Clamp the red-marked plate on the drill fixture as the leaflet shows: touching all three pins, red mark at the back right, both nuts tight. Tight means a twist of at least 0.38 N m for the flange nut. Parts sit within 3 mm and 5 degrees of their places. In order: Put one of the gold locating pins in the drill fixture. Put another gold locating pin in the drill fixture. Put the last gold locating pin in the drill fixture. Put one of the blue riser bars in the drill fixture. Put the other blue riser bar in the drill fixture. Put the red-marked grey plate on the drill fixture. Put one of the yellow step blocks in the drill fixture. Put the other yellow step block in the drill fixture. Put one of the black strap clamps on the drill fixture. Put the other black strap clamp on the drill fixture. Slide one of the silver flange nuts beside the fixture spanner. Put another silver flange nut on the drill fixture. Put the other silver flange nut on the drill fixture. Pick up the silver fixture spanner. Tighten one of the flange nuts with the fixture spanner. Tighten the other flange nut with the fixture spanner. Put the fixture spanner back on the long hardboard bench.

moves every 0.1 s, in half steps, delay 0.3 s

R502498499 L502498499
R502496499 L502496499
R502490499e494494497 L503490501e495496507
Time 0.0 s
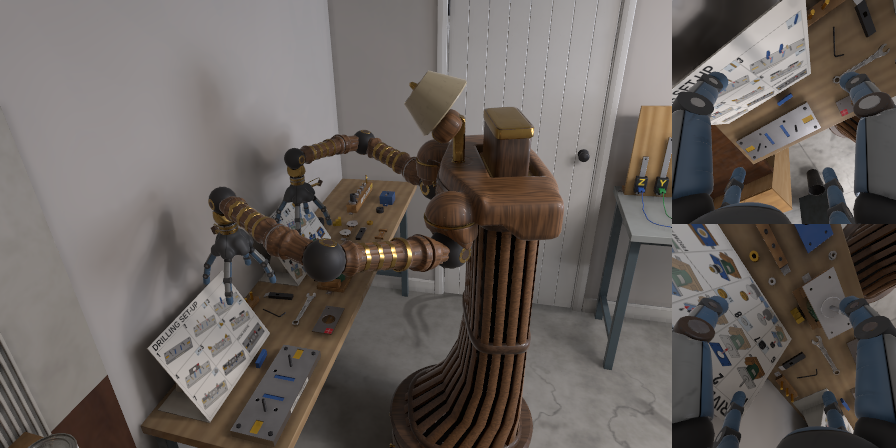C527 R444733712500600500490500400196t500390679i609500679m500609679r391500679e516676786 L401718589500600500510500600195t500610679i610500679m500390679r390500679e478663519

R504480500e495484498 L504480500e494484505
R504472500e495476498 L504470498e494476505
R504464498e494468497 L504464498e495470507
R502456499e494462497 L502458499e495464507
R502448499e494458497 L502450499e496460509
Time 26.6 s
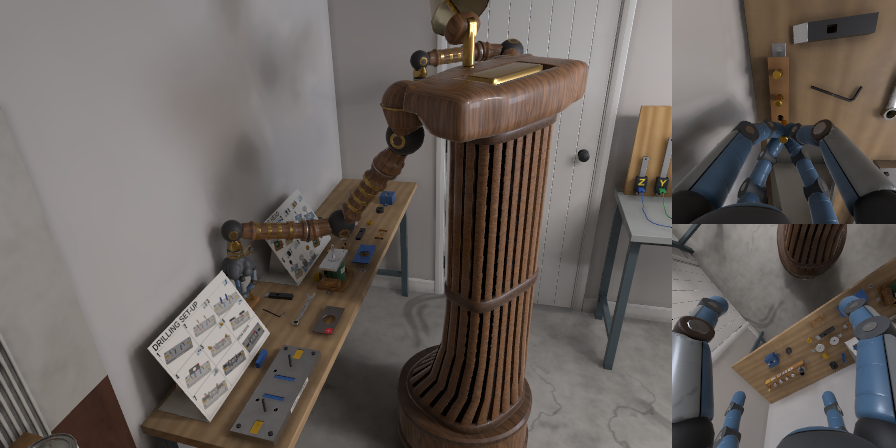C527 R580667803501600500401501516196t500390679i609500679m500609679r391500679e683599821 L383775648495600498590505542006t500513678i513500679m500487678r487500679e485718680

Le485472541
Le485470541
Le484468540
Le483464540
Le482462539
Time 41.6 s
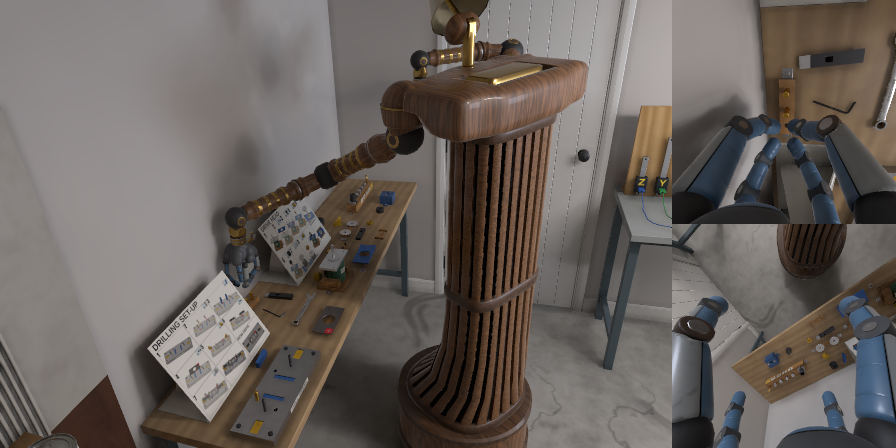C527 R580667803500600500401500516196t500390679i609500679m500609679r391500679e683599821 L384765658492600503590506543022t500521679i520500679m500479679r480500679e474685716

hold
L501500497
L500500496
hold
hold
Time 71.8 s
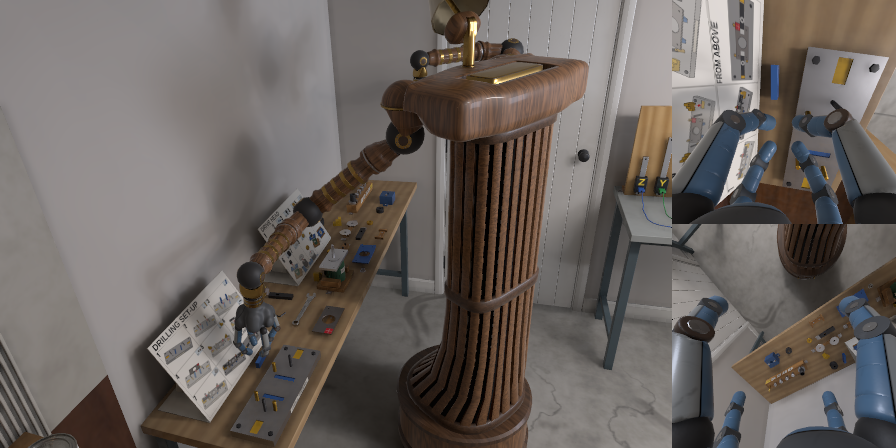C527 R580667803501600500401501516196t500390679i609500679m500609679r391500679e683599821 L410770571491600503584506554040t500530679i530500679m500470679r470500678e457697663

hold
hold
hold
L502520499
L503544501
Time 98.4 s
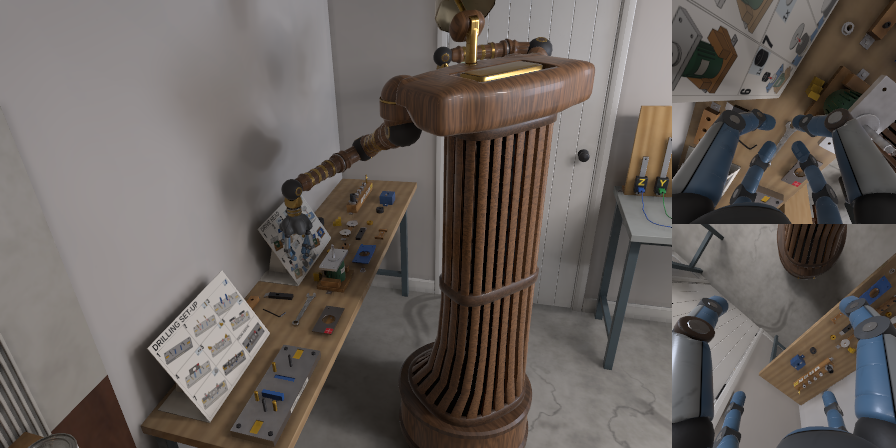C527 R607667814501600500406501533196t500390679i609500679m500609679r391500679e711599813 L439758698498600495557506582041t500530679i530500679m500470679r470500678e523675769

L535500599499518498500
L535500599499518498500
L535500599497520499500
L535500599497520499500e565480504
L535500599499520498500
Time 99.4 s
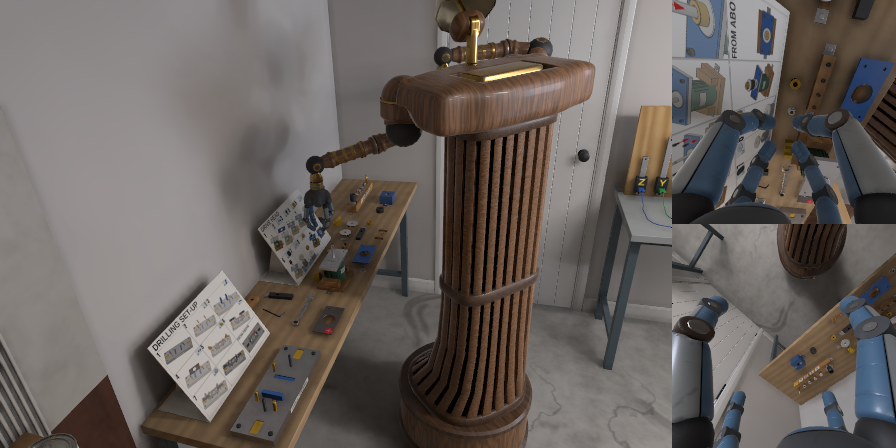C527 R607667814500600500406500533196t500390679i609500679m500609679r391500679e711599813 L460758755497599490583508555041t500530679i530500679m500470679r470500678e564666773

L535500599499518498500e520490499
L533500598499518498500e512490501
L527504601499520498500
L513510599499522498500
L481522589498524496500
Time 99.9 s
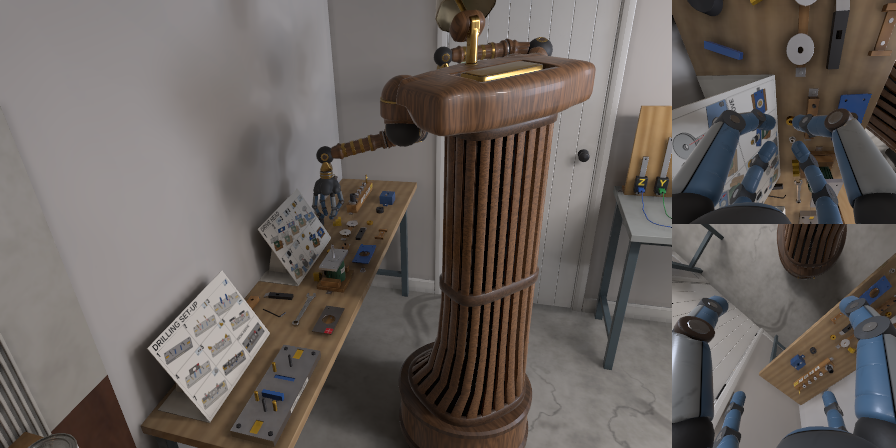C527 R607667814500600500406500533196t500390679i609500679m500609679r391500679e711599814 L469758784496599488592508538041t500530679i530500679m500470679r470500678e572663773

L451534579498524496500e412512512
L429542564501520497500
L419544549501518497500
L424538535501518497500
L438530528502514499500
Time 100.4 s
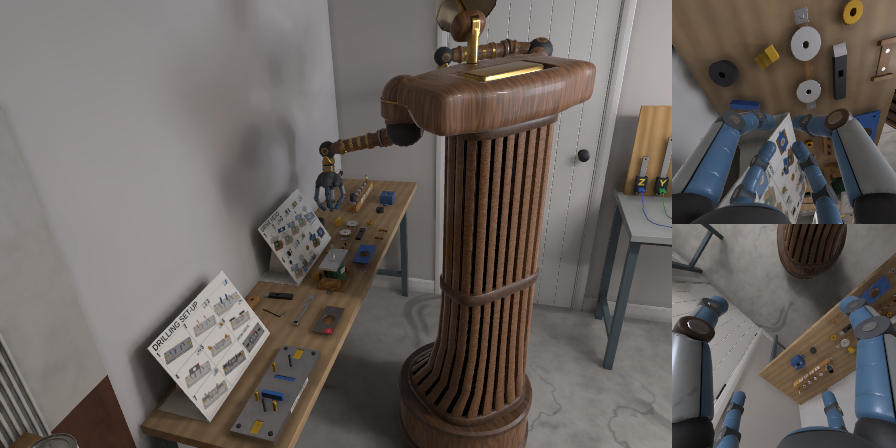C527 R607667814500600500406500533196t500390679i609500679m500609679r391500679e711599814 L465764810495599485598507517041t500530679i530500679m500470679r470500678e555666774

L464516514
hold
L498498496
hold
L498500496502504499500
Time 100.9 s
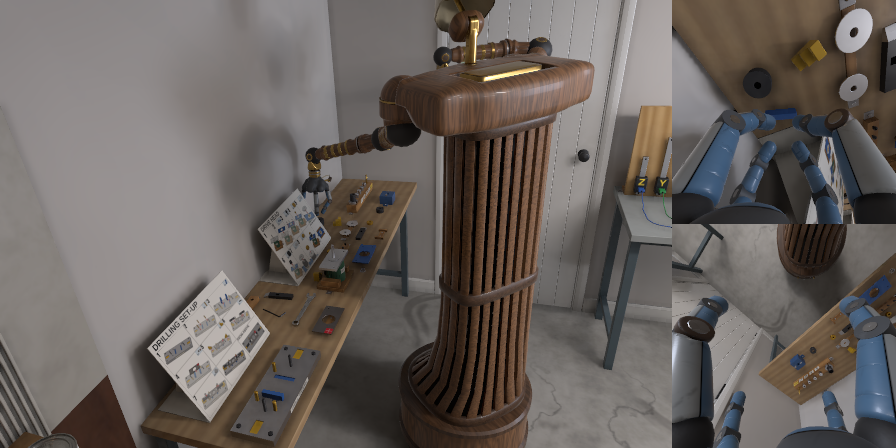C527 R607667814500600500406500533196t500390679i609500679m500609679r391500679e711599813 L450772818495599484600506506041t500530679i530500679m500470679r470500678e536670773

L495504498498520496500
L493508499495538496500e476504497
L493510499494554492500e472504494
L493508499491564491500e469508493
L493510499491566491500e469510491
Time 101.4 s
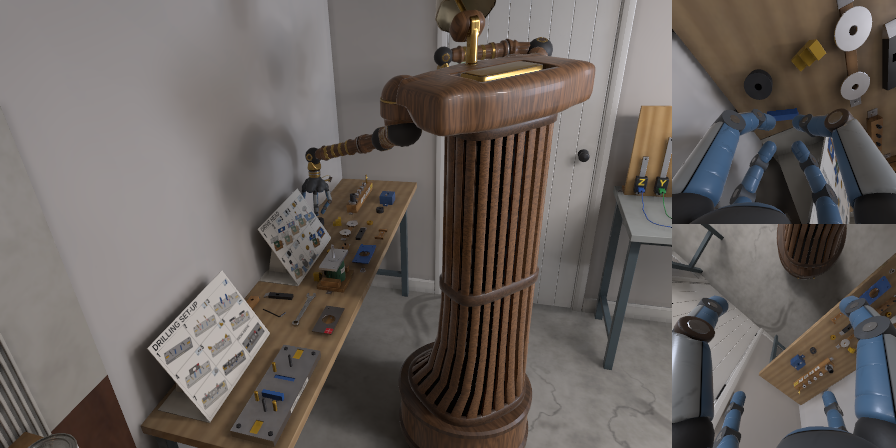C527 R607667814500600500406500533196t500390679i609500679m500609679r391500679e711599813 L450772818495599485600505499041t500530679i530500679m500470679r470500678e536670773

L495512498492566488500
L493512499491566487500
L491510500491566487500
L493510499491564487500
L495514498491564487500e461506491
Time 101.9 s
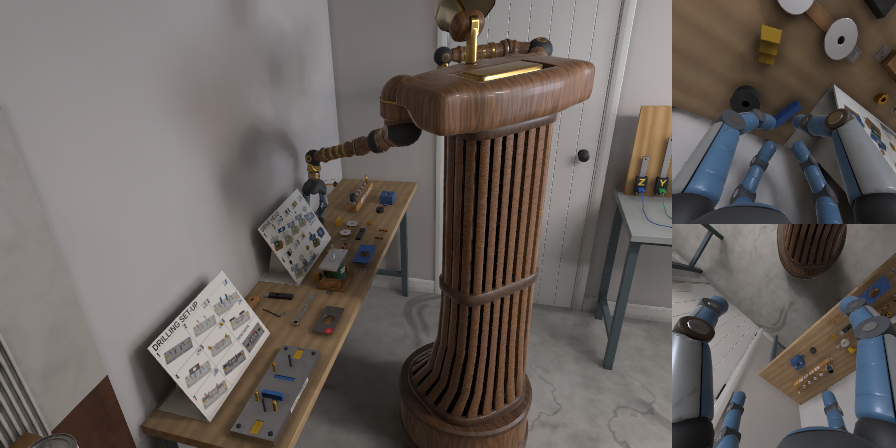C527 R607667814500600500406500533196t500390679i609500679m500609679r391500679e711599813 L448776819493598479578492438041t500530679i530500679m500470679r470500678e529673770

L491522496491564487500e452506486
L490530494491558487500e443514478
L493546486494538492500e441522474
L493556481498516496500e444526470
L496548484e450520472
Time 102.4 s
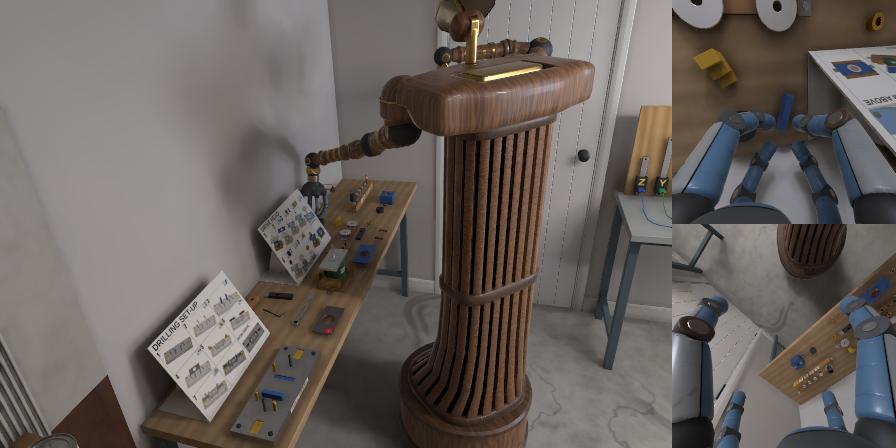C527 R607667814500600500406500533196t500390679i609500679m500609679r391500679e711599813 L446780819492596475531479407041t500530679i530500679m500470679r470500678e522674768

L498530488e461514477
L500512491
hold
hold
hold
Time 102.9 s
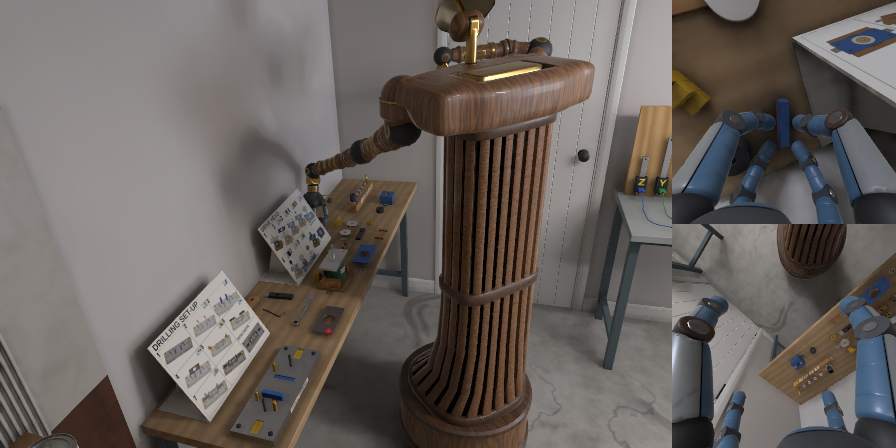C527 R607667814500600500406500533196t500390679i609500679m500609679r391500679e711599813 L444793817491596473513474404041t500530679i530500679m500470679r470500678e512680763

hold
hold
L501496493
L500496491
hold
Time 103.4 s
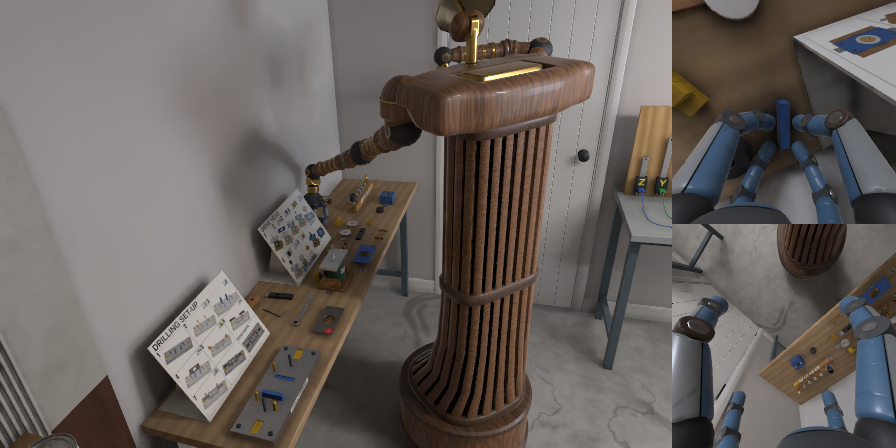C527 R607667814500600500406500533196t500390679i609500679m500609679r391500679e711599813 L444793816491596473513475404041t500530679i530500679m500470678r470500678e511680762

hold
L502496495
hold
Lt500495500i495500500m500504500r504500500
hold
Lt500495500i495500500m500504500r504500500
Lt500495500i495500500m500504500r504500500
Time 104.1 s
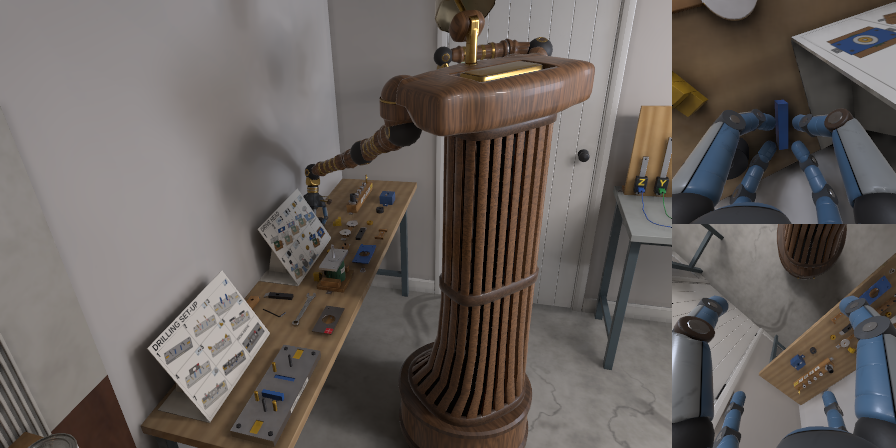C527 R607667814500600500406500533196t500390679i609500679m500609679r391500679e711599813 L444793816491596474513475404039t500529679i530500679m500470679r471500678e512680763

Lt500495500i495500500m500504500r504500500
Lt500495500i499500500m500505500r504500500
Lt500499500m500505500r505500500
Lt500501500m499500500r505500500
Lr505500500
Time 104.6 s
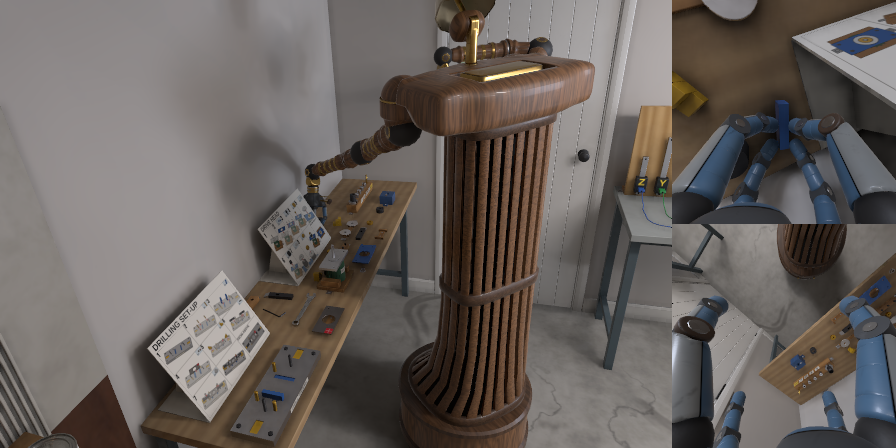C527 R607667814500600500406500533196t500390679i609500679m500609679r391500679e711599813 L444793816491596473513475404026t500522679i524500680m500476679r477500679e512680763

Lt500495498i494500498m499505498r503499498
Lt500492496i490500495m499510495r507499495
Lt500492497i490500495m499511495r508499495
Li491501496
Lt500496498i493503497
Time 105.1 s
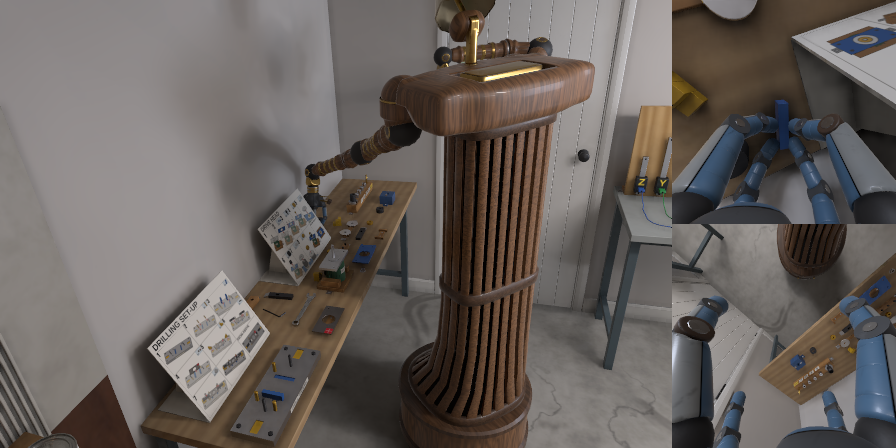C527 R607667814500600500406500533196t500390679i609500679m500609679r391500679e711599813 L444793816491596474513475404023t500520678i523499679m501478679r480501678e512680763

Lt500496498
Lr507498497
Lm498507497
L503496496501496502500
L505496497503488505500
L509496500504482507500
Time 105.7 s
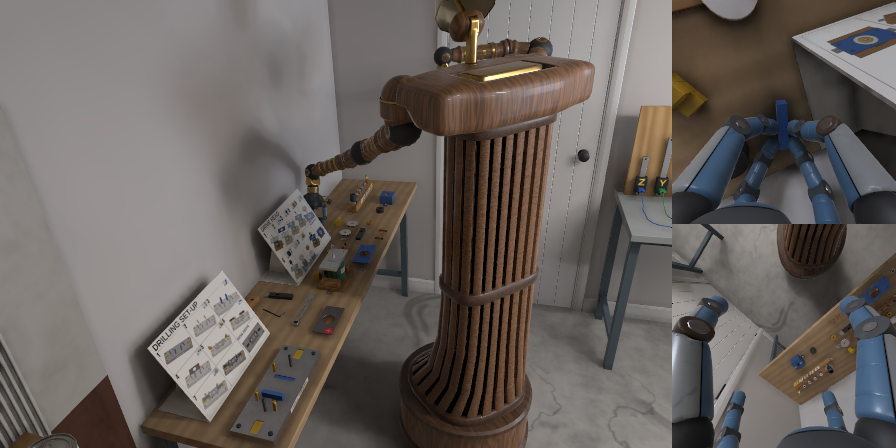C527 R607667814500600500406500533196t500390679i609500679m500609679r391500679e711599813 L444793816491596473513475404020t500519678i521498678m501480678r481502678e512680763

L510496502504480507500i493504497m496508496r506497497
L507496501504480507500
L507498501504482507500
L508498503504482507500
L508498503504480507500
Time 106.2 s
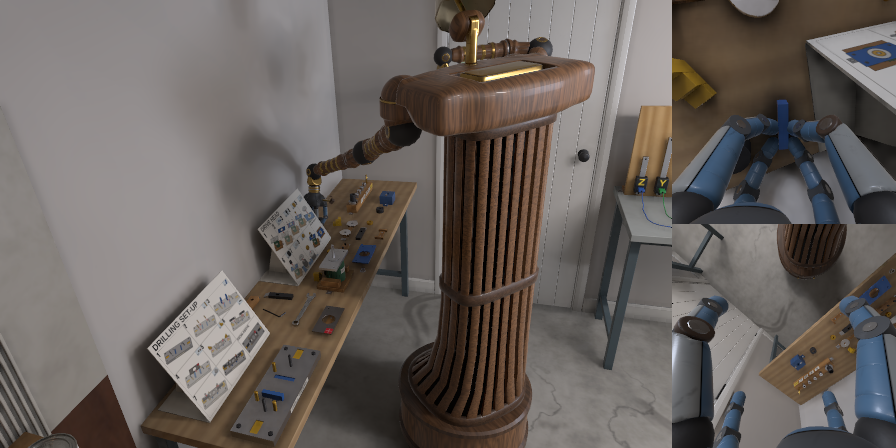C527 R607667814500600500406500533196t500390679i609500679m500609679r391500679e711599813 L445793817490596474528478406020t500519678i521499678m502480678r481501678e516681764

L505498502503484505500
hold
L500498496501498502500t500495498i494503497m494508496
hold
hold
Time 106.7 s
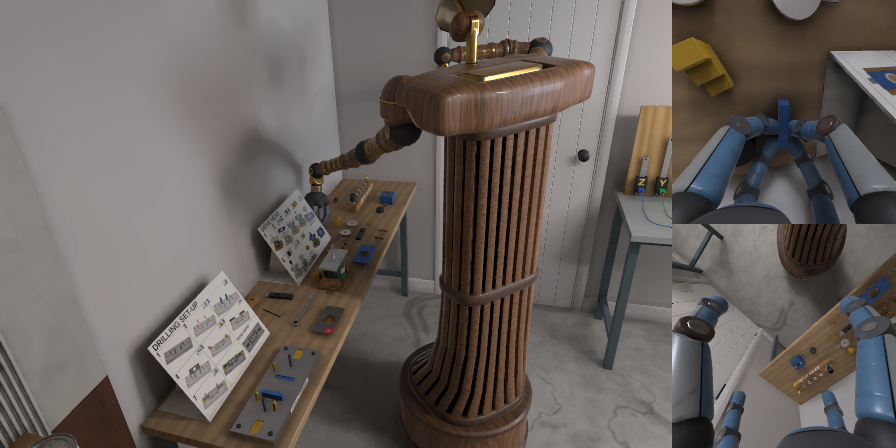C527 R607667814500600500406500533196t500390679i609500679m500609679r391500679e711599813 L447793819488596475543482412020t500519678i521499678m502480678r481501678e516681764

Lt500497498i497502498m497505497r503499498
Lt500500499i499500500m500501500r501500500
Lt500501500i501500500m500499500r499500500
Lt500502500i502500500m500498500r498500500
Lt500502501i502501500m499498500r497499500
L502498495500498500500t500503500i503501500m499497500r497499500
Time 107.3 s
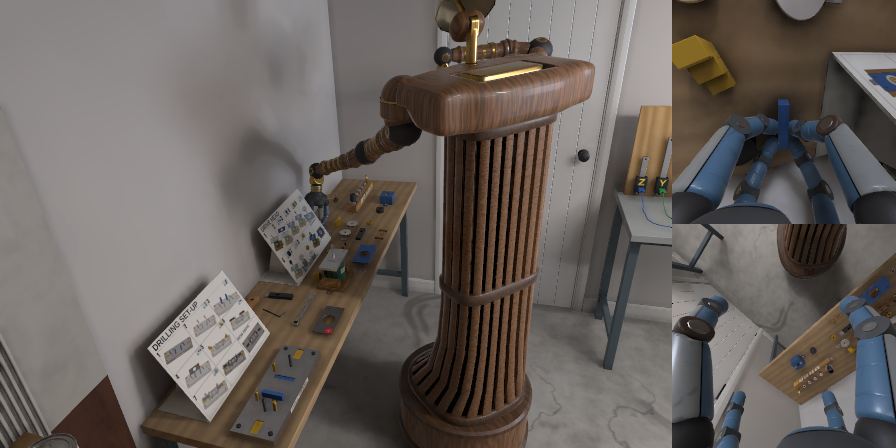C527 R607667814500600500406500533196t500390679i609500679m500609679r391500679e711599813 L447793819488596475544482412021t500519678i522499678m502479678r481501678e517681764

Lt500509500i508501500m499492500r492499500
Lt500510500m499493500r492500500
Lt500507501i504500501r493500501
Lt500502501m499498501
L502496495502500499500t500499500m499499500
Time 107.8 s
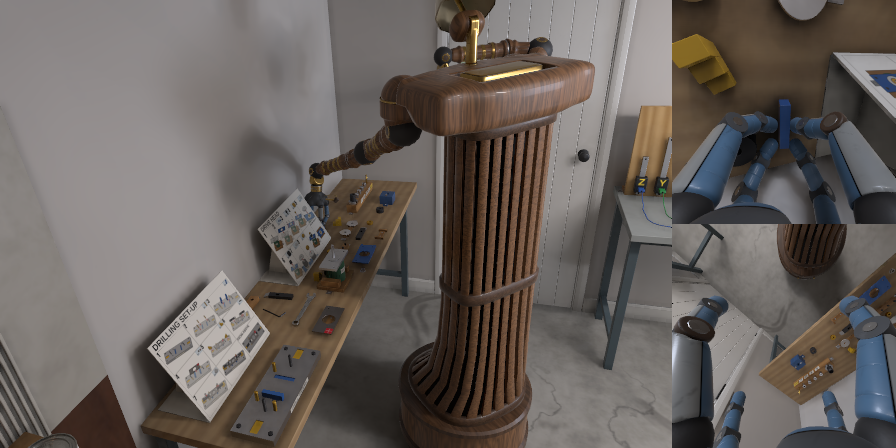C527 R607667814500600500406500533196t500390679i609500679m500609679r391500679e711599813 L447793819488596474544482412033t500527678i527500678m502474678r475501678e516681764

L503496492509500495500
L503498489516502492500
L503498487518502491500
L503498487516500492500e520490508
L502500486516500492500
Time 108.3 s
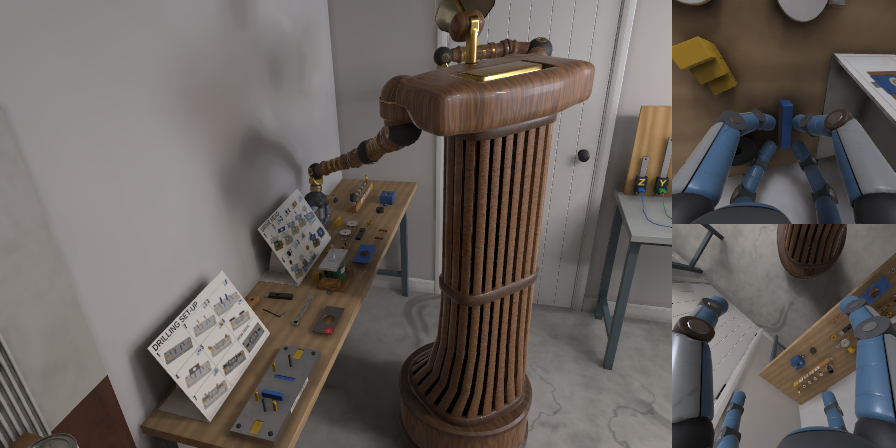C527 R607667814500600500406500533196t500390679i609500679m500609679r391500679e711599813 L447793819491597479544485411041t500530679i530500679m500470679r470501679e519681764

L501500488516502492500i501500500
L500500491511500494500
L501498497504500498500
hold
hold
